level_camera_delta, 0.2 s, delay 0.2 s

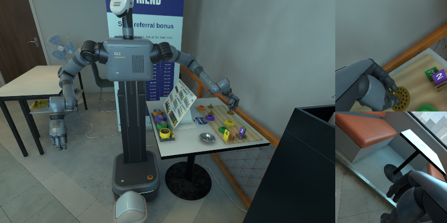R -524 614 715, -2 100 0, 30 1 -96, 34, tips 17 22 123, 26 72 125, 6 72 124, -13 40 67. L 489 547 1088, 1 100 0, -94 1 -34, 4, tips 16 -36 124, 24 -58 125, 6 -55 124, -14 -43 56. Base. Camera 1484, 2 48 88, 100 -5 0

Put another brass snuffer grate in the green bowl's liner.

R500500500500500500501t500500500i500500500r500500500 L431500427500514501496t502489497i499508497m500503499r500500500 B500500500
